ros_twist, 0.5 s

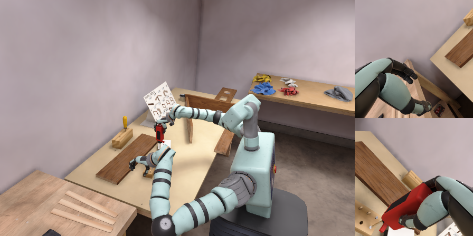R 655 -229 949, 9 1 -100, 100 0 9, 38, tips 13 16 105, 17 68 106, 3 65 106. L 539 222 1012, 26 0 -97, -97 0 -26, 48, tips 13 -9 104, 18 -70 105, 3 -70 106. Base. Camera 45 995 1787, 33 -82 -47, -92 -39 4

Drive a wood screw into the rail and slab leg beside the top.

right_twist: {linear: {x: 0.001, y: 0.000, z: -0.010}, angular: {x: 0.03, y: 0.00, z: 0.00}}
right_gripper: {position: 0.023}
right_thumb: {thumb_x: 0.000, thumb_y: 0.000, thumb_z: 0.000}
right_index: {index_x: 0.000, index_y: 0.000, index_z: 0.000}
right_middle: {middle_x: 0.000, middle_y: 0.000, middle_z: 0.000}
left_twist: {linear: {x: 0.000, y: 0.000, z: 0.000}, angular: {x: 0.00, y: 0.00, z: 0.00}}
left_gripper: {position: 0.048}
left_thumb: {thumb_x: 0.000, thumb_y: 0.000, thumb_z: 0.000}
left_index: {index_x: 0.000, index_y: 0.000, index_z: 0.000}
left_middle: {middle_x: 0.000, middle_y: 0.000, middle_z: 0.000}
cmd_vel: {linear: {x: 0.000, y: 0.000}, angular: {z: 0.000}}
